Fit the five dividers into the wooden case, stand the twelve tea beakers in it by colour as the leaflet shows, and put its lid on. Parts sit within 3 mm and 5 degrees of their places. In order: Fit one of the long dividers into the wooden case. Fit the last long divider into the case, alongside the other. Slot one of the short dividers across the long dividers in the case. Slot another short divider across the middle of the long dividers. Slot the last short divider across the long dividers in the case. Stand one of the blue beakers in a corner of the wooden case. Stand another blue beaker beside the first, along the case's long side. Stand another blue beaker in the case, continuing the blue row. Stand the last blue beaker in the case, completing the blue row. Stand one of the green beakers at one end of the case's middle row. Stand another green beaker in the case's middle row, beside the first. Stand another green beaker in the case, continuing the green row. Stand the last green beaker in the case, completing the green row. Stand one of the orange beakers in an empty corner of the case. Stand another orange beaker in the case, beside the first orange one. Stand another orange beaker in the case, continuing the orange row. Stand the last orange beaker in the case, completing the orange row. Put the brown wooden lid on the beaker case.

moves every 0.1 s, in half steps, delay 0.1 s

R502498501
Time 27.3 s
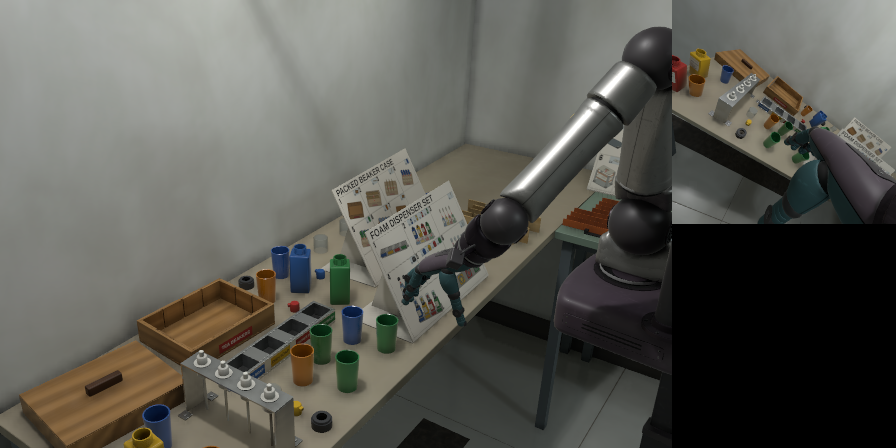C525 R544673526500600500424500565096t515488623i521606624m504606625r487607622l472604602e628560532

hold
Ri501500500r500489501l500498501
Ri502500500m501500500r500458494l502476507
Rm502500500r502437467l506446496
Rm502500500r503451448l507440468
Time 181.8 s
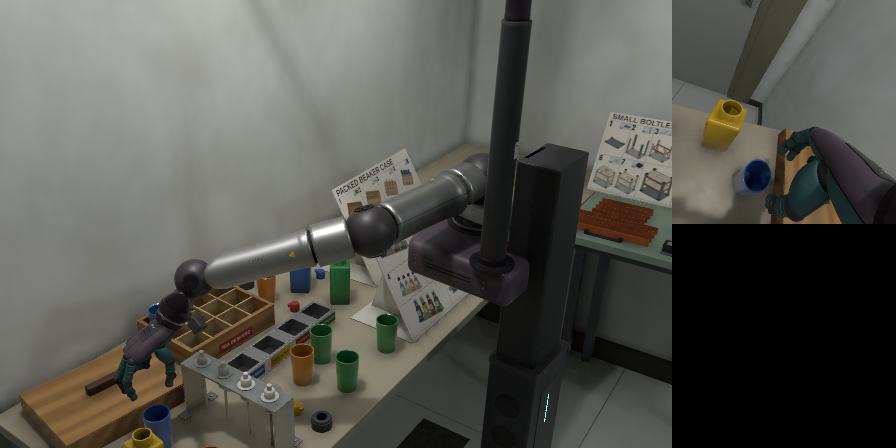C525 R408720530500600500411500455056t515511624i524582626m506582625r490540566l478539559e517646553

hold
hold
hold
R508508494t500496500i500504500m501504500
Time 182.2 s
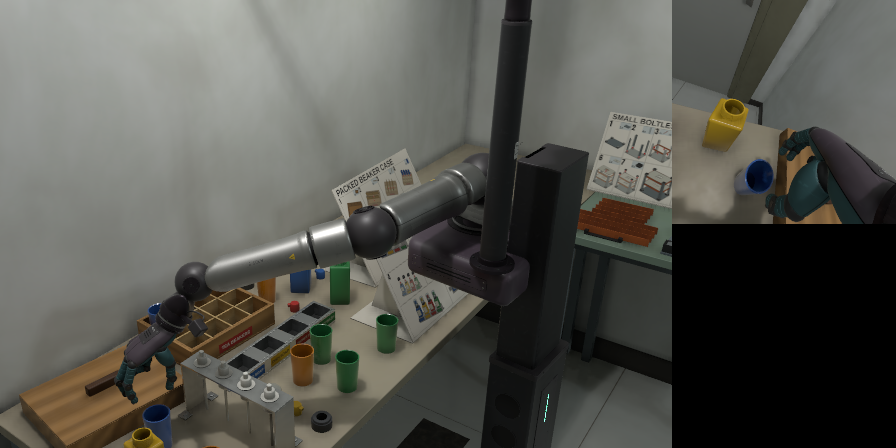C525 R408721529501600500411500455056t515511624i524582626m506582625r490540566l478539559e517647553

R513518485
R516534482
R513544483
R509550490
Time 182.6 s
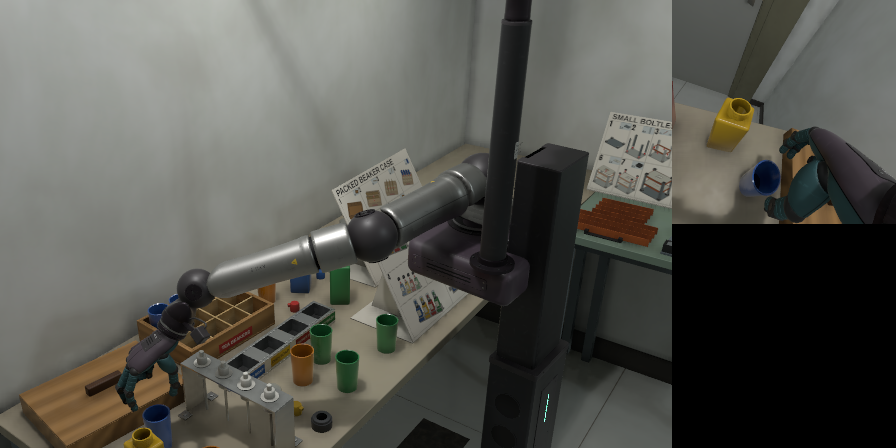C525 R410725527501600500411500455063t515508624i524586626m507586625r490540566l478539559e517648552

R506546495499500502500
R504536501
R503524503
hold
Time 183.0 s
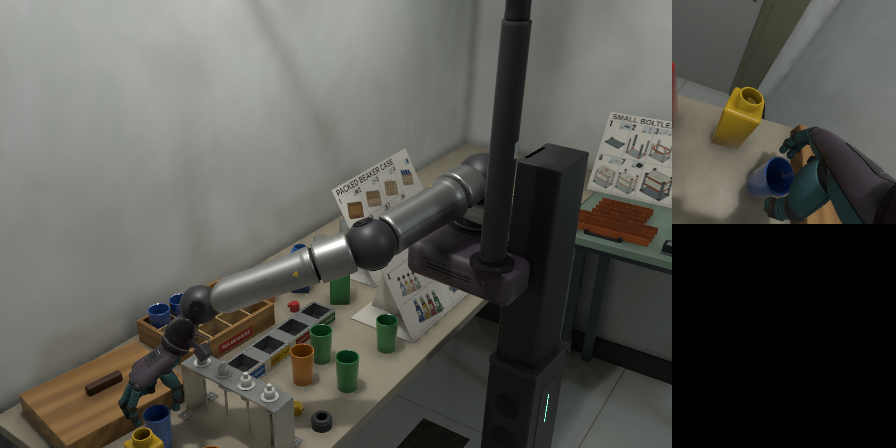C525 R410733526500600500411500455063t515507624i524586626m507586625r490540566l478539559e517653553

R504504501
hold
hold
Rt500506500i500496500m500495500
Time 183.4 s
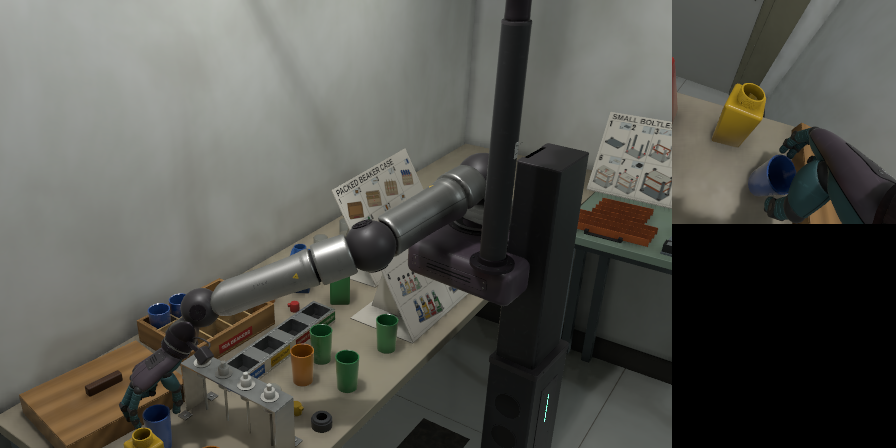C525 R410734526500600500411500455063t515507624i524586626m507586625r490540566l478539559e517654554

hold
Rt500506500i500495500m500495500
Rt500504500i500495500m500495500
Rt500504500i500495500m500495500
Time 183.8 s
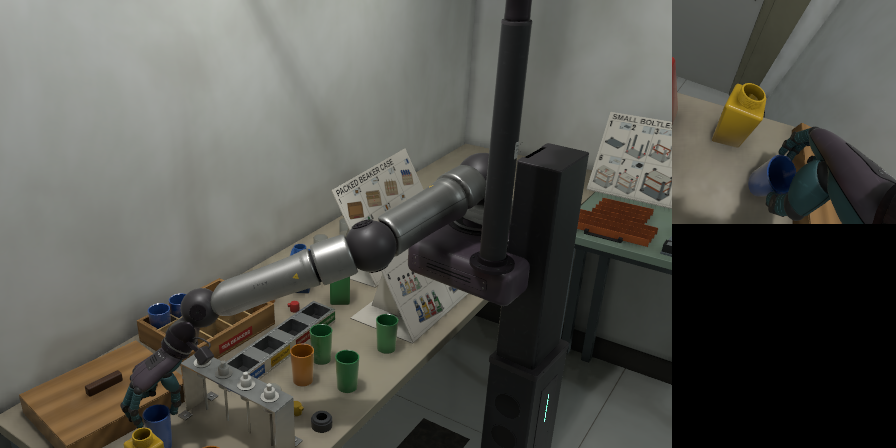C525 R410734526500600500411500455052t515513624i524581626m507580625r490540566l478539559e517654554

Rt500504500i500495500m500495500
Rt500499500i500495500m499500500
Rt500501500i500499500m500499500
Rt500508499i499498499m500496499r500500499l501500499
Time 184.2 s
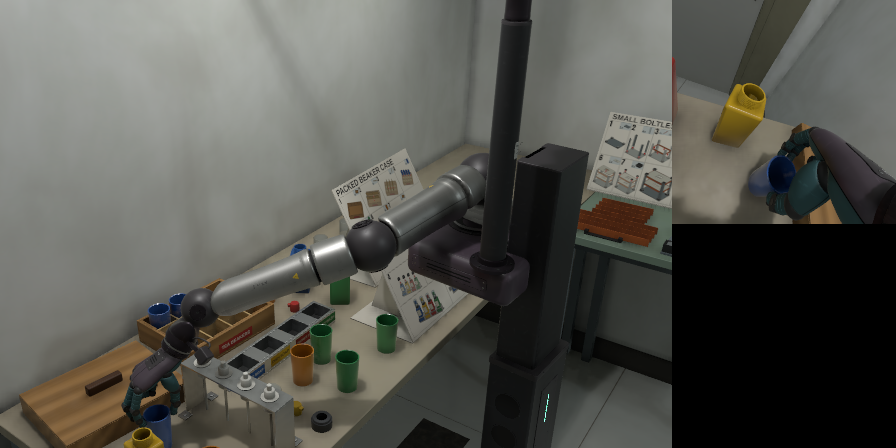C525 R410734526500600500411500455049t515513624i524576626m506578626r490540566l478539559e517654554

Rt501515498i499495499m500493498r500500497l501500497
Rt501517498i499493499m500492498
Rr500500497l501500497
Rt501516498i499491499m500491498r500500497
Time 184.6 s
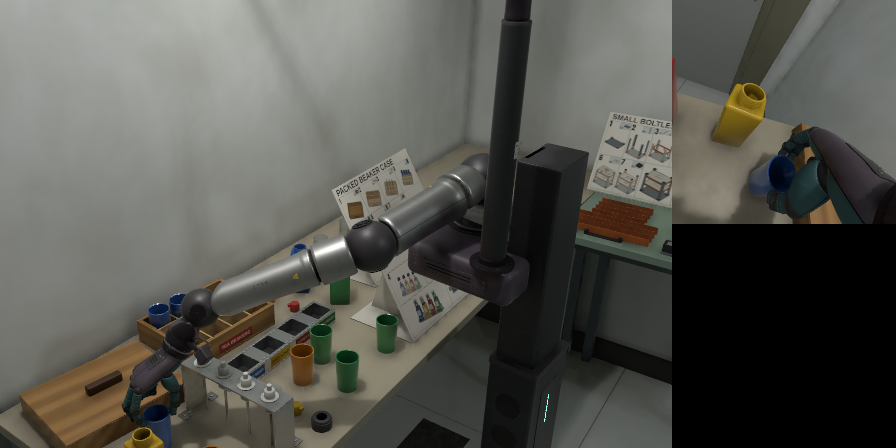C525 R410734526500600500411500455046t515516624i524576625m506577625r490540563l479539557e517654554

Rr500500497l500500498
Rr500500497l500500498
hold
Rt501517497r500501497l500501498
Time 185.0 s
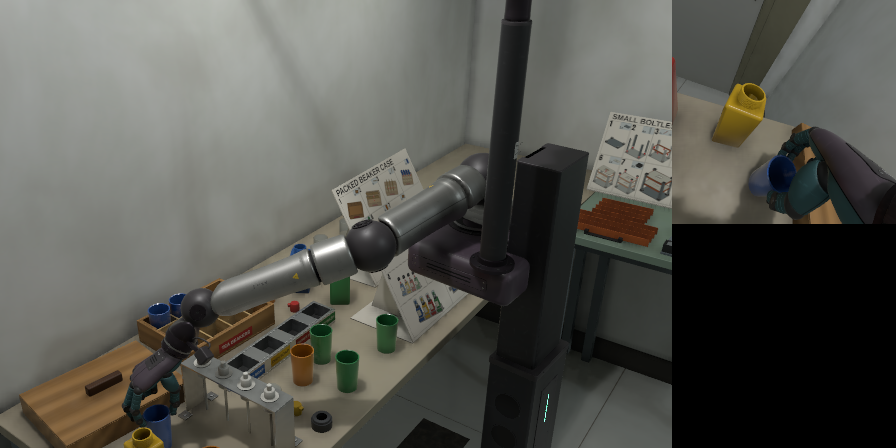C525 R410734526500600500411500455046t515516624i524576625m507576625r490540560l479539554e517654554

hold
R504488501
R504470501r500501499l500501499
R501446502
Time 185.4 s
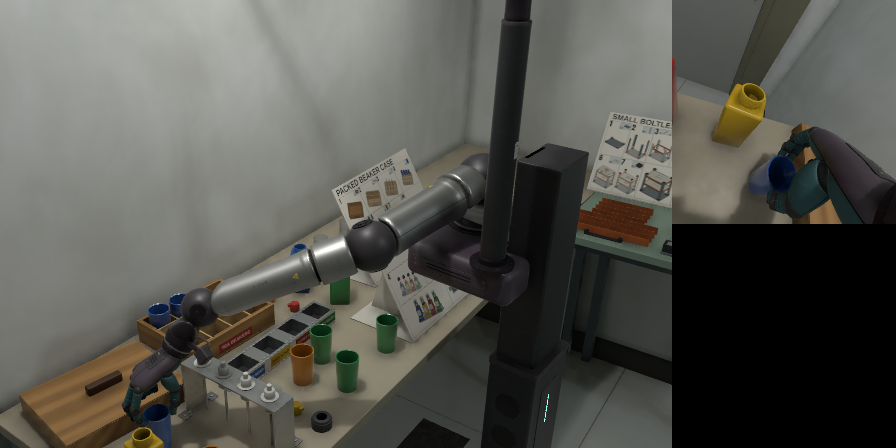C525 R410733526500600500411500455045t515516624i524576625m507577625r490541558l479540552e517654554

R499428510
R495420524r499501499l500501499
R488422542500502500500
R479428565500504500500
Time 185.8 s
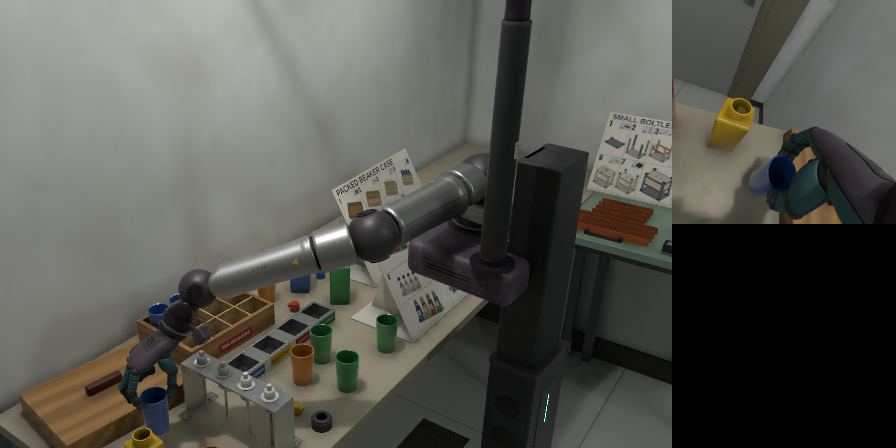C525 R409722528500600500411500455045t515516624i524576625m507577625r490542557l478541551e518648552

R470436589500506500500
R464444608500508500500
R463452620500510500500
R463462627500510500500e461488549
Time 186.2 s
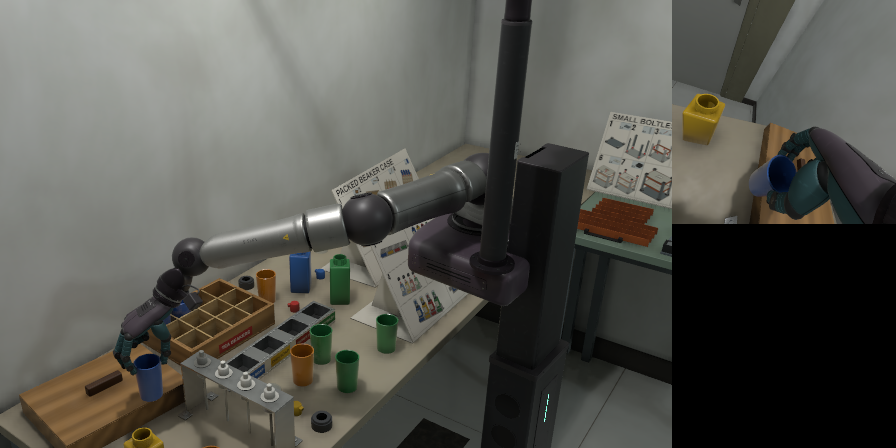C525 R404712543500600500409500458045t515516624i524576625m507577625r490542556l478542551e515641555

R467470628500512500500
R472474631502512501500
R478478631500514500500
R484480633500514500500
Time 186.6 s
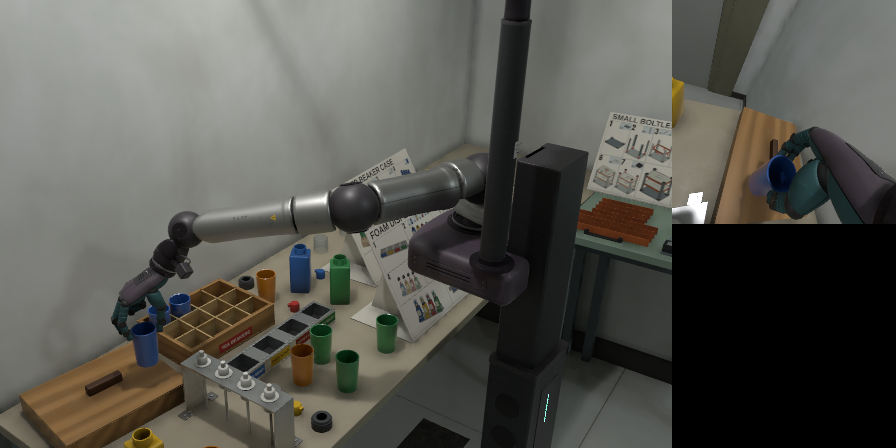C525 R398707564500600500407500465045t515516624i524576625m507577625r490542556l478542551e509638563

R492484635500516500500
R498486635500516500500
R506488635502516501500
R515490634500516500500
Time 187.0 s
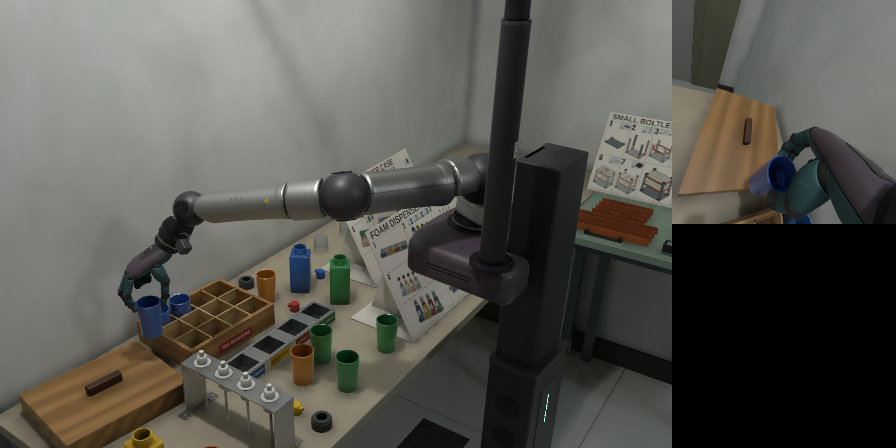C525 R396705587500600500404500473045t515516624i524576625m507577625r490542556l478542551e505635571

R522492633500514500500
R530494634500514500500
R534494633500512500500e487492536
R541494631500512500500
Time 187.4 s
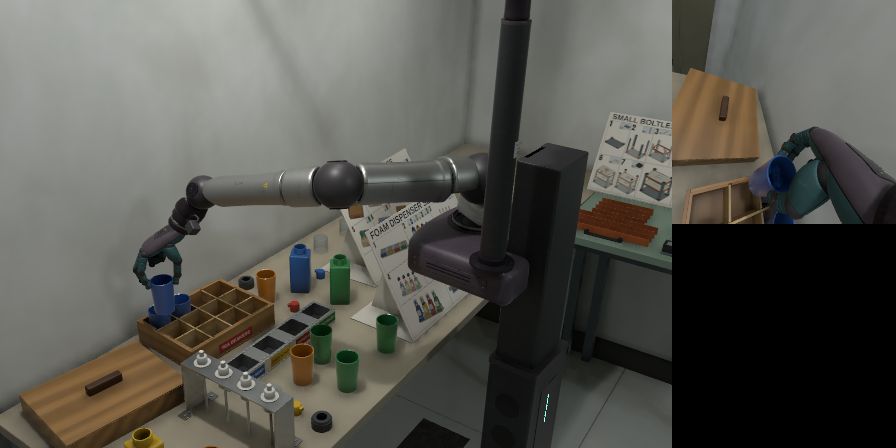C525 R399704610500600500402500481045t515516624i524576625m507577625r490542556l478542551e502632577

R545496630502512501500
R547500624500512500500
R547506618500510500500
R540508597500506500500
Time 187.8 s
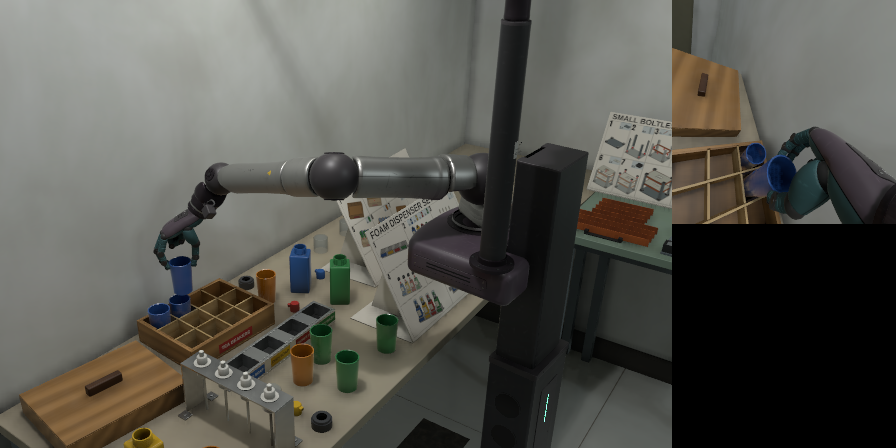C525 R406704631500600500401500488045t515516624i524576625m507577625r490542556l478542551e500630583

R532508570
R521508542500502500500
R514508523
R508508515
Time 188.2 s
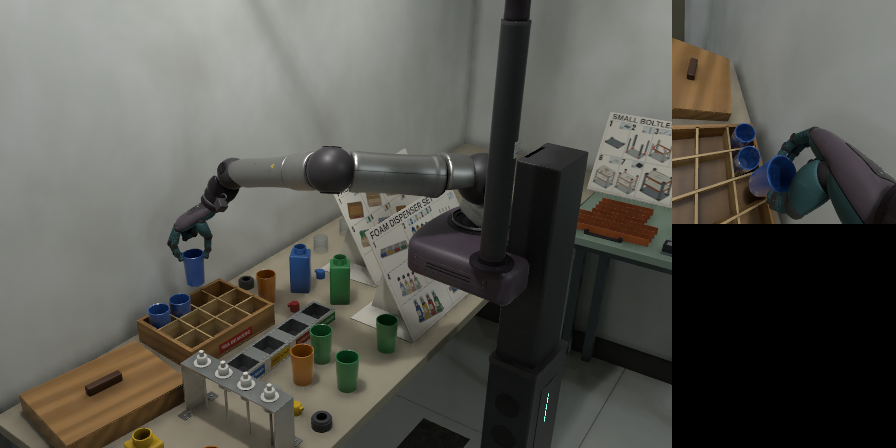C525 R410706642500600500400500490045t515516624i524576625m507577625r490542556l478542551e498629589

R506508508
hold
hold
Rt500517497i500492499m499491498r500501499
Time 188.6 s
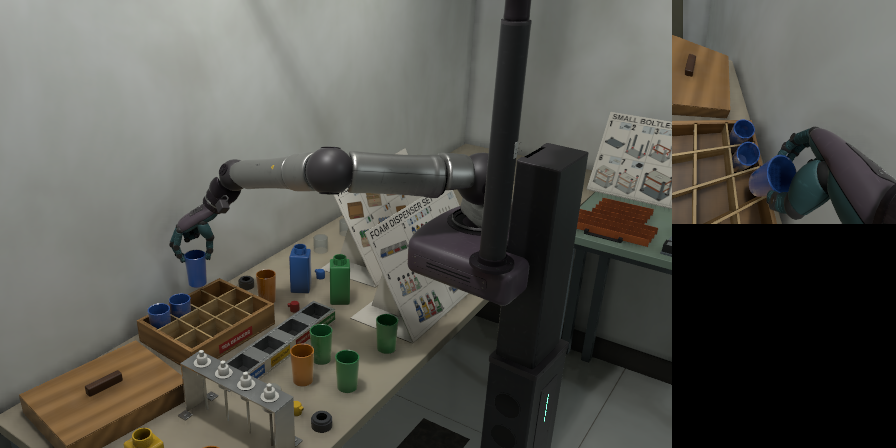C525 R411708644500600500400500491045t515516624i524576625m507577625r490542556l478542551e498630590

hold
hold
R504516501
R504534499
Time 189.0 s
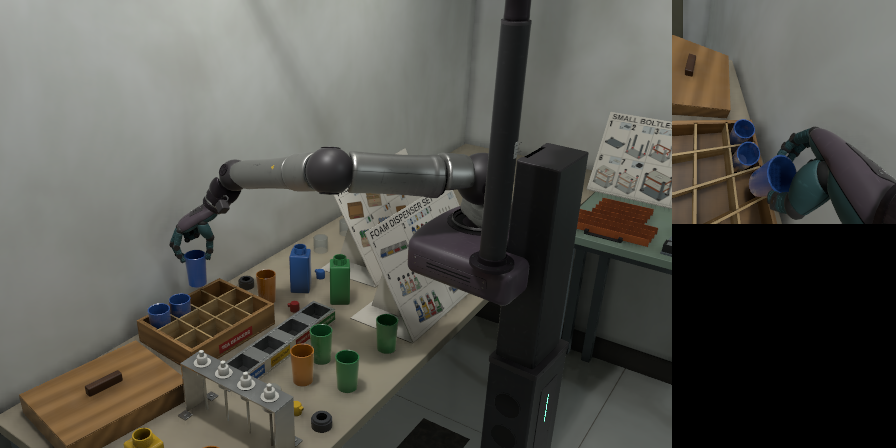C525 R411708644500600500400500491045t515516624i524576625m506577625r490543556l478542551e498630590

R504558499498500499500e494538507
R504570499
R504578501
R504580501
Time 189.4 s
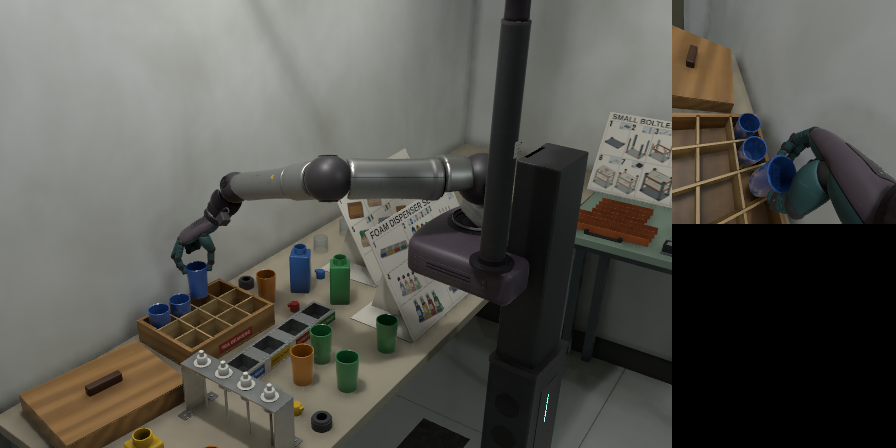C525 R411717644500600499400500491045t515516624i524576625m506577625r490543556l478542551e497634591

R504570501
R504560499
R504542499
R504528499
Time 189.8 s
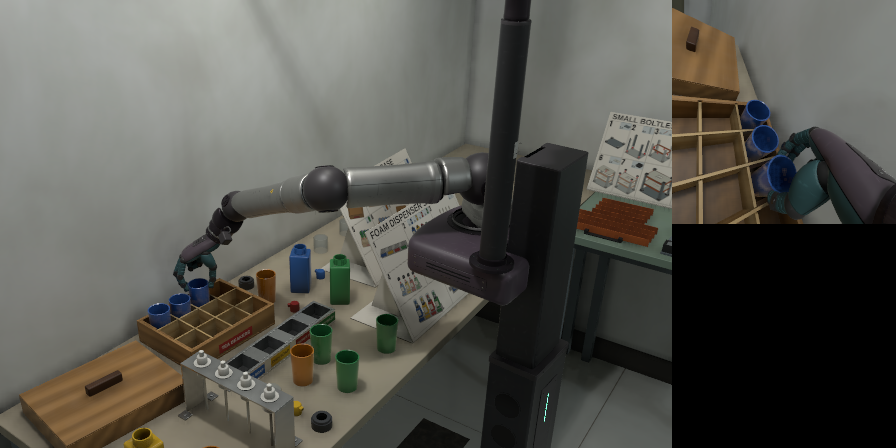C525 R411730644500600499400500491045t515516624i524576625m506577625r490543556l478542551e496641594

hold
R502504501
hold
hold
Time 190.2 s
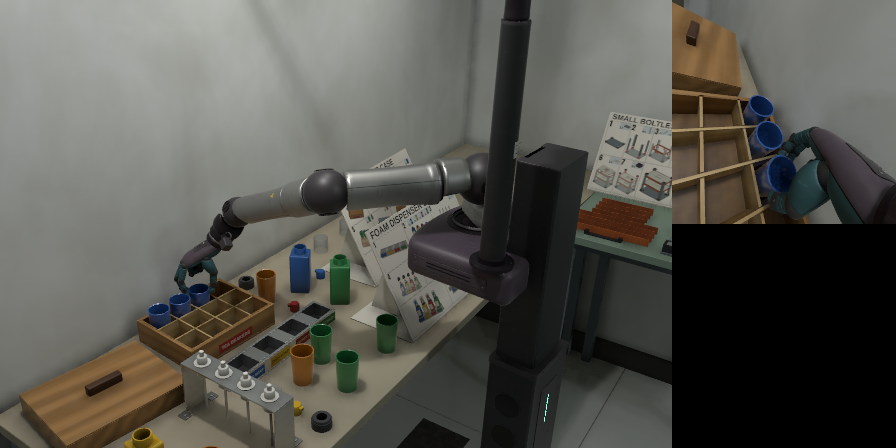C525 R411732644500600499400500491045t515516624i524575625m506577625r490543556l478542551e496643594

hold
Rt501508499i499496499m500496499
Rt500501500i500500501m500499500
Rt500498500i500502500m500502500
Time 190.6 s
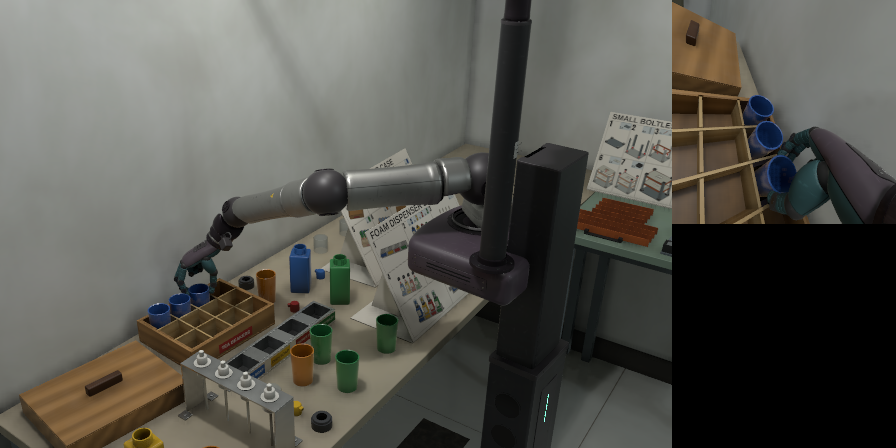C525 R411732644500600499400500491046t515515624i524576625m506577625r490543556l478542551e496644594

Rt500496500i500504500m500504500
Rt500496500i500507499m500506500r500499502l500499501
Ri500505500m500504500r500498506l501497503
Rt500499500r500498506l500499504
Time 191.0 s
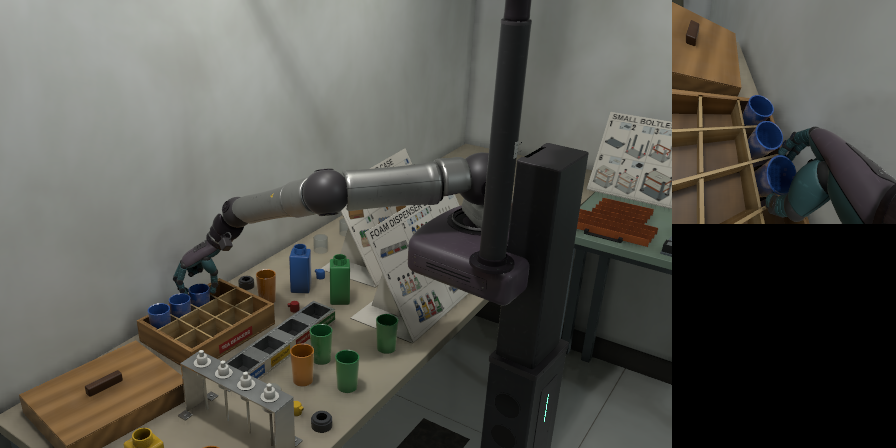C525 R411732644500600499400500491056t515511624i524582625m506582625r490542557l478541551e496644594

Rt500501500r500498504l500499503
Rr500500504l501500505
Ri499499500
R504488501r500500502l501500504
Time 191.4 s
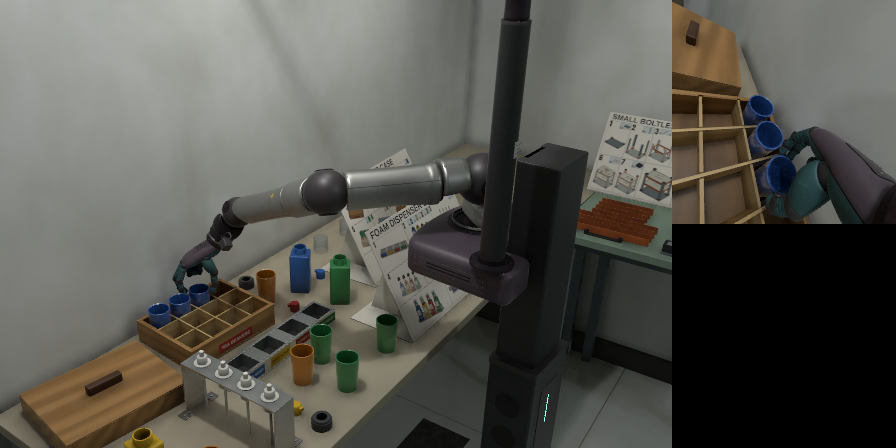C525 R411732644500600499400500491057t515511624i524583626m506583625r490540564l479539557e496644594

R504470501r500500502
R512442503e504470485
R524412505500502500500e507450475
R546398513500504500500e514434465
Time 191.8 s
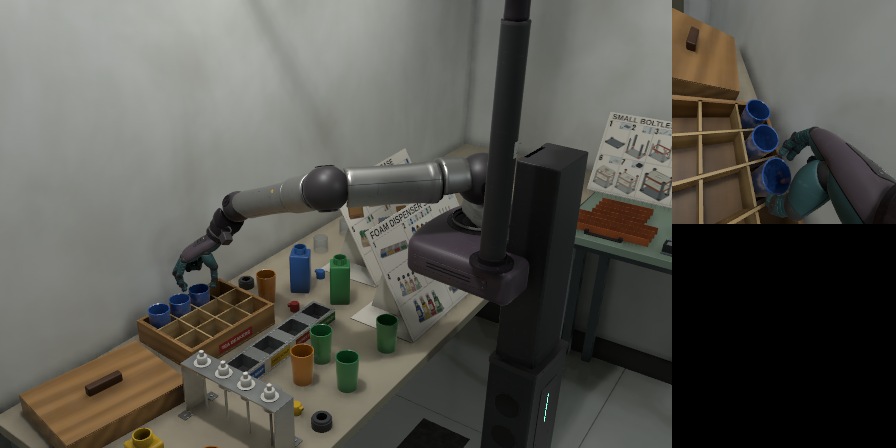C525 R412727644500600499400500491056t515511624i523582626m506583625r490540566l479539560e496641593

R569394520500506500500e517426463
R593406531500510500500
R608420536500512500500
R619434541500514500500
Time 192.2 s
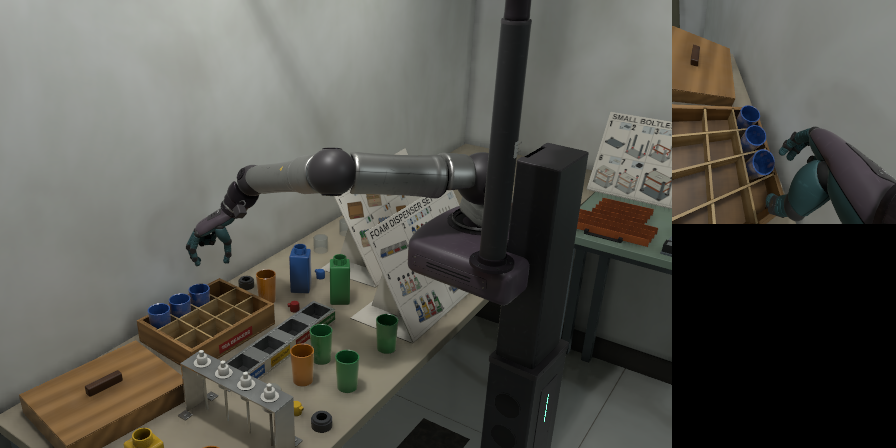C525 R423710648499600499400499495056t515511624i523582626m506583625r490540566l479539560e499629587

R625444543501514498500e523442478
R628452546499516498500e522450483
R630460548499518498500e518456489
R631466551501520498500e516460496
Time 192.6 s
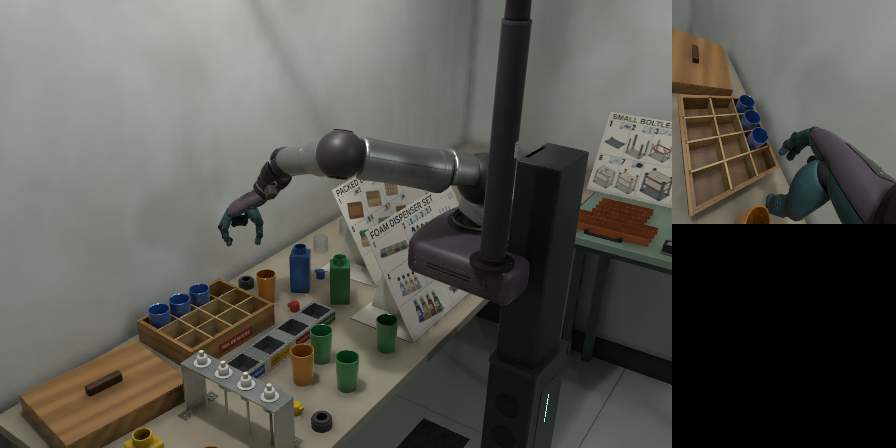C525 R443701655499600499400499504056t515511624i523582626m506583625r490540566l479539560e503618583

R633472551501522498500e513462504
R632474553501522498500e509468511
R631478557498522499500e504472516
R628480560500524500500e500478527
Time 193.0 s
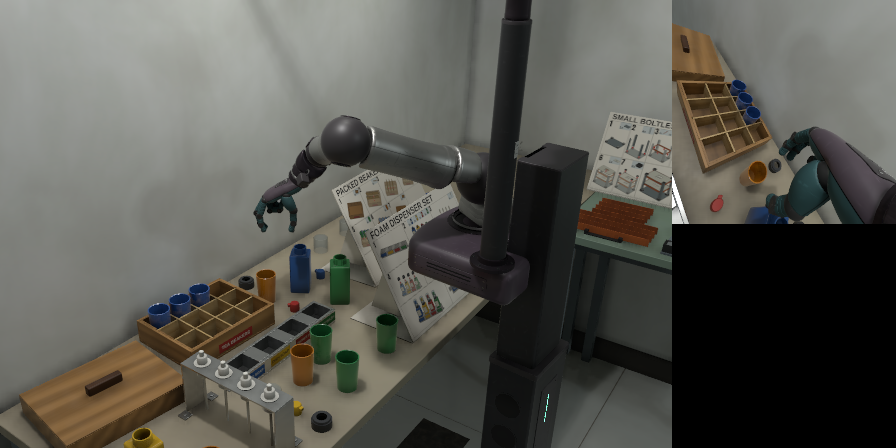C525 R465696664500600500401500516056t515511624i523582626m506583625r490540566l479539560e505611583

R628482562500526500500e497482539
R627484564501526498500e493484544
R626486568501526498500e490488557
R622490573501528498500e487492567
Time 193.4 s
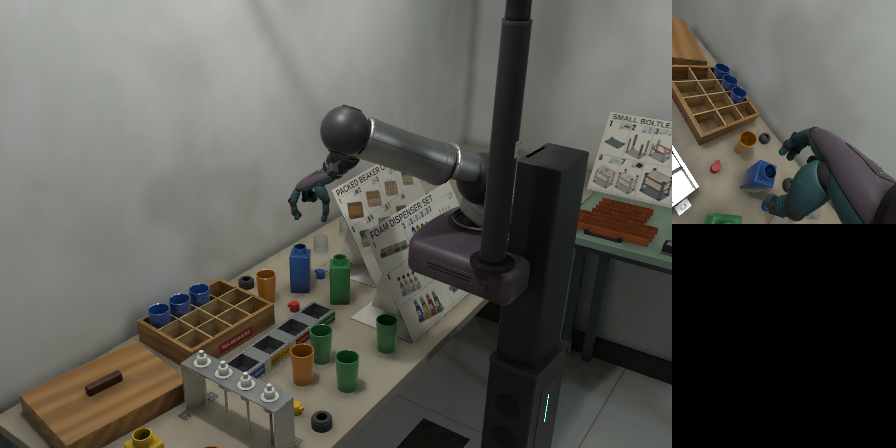C525 R486693674499600500405500530056t515511624i523582626m506583625r490540566l479539560e505608588

R619490576500528500500e485496579
R618492580500530500500e487498588
R618492582500530500500e488500597
R615494586500530500500e493504604
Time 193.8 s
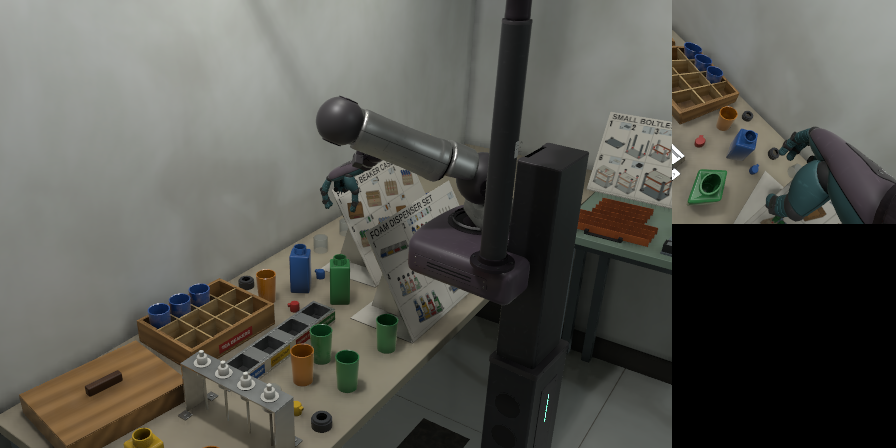C525 R506692687499600500411500546056t515511624i523582626m506583625r490540566l479539560e503607601

R612496589500530500500e497508612
R606498593500530500500e502512615
R603498597501530498500e508514615
R602500601501530498500e514516617
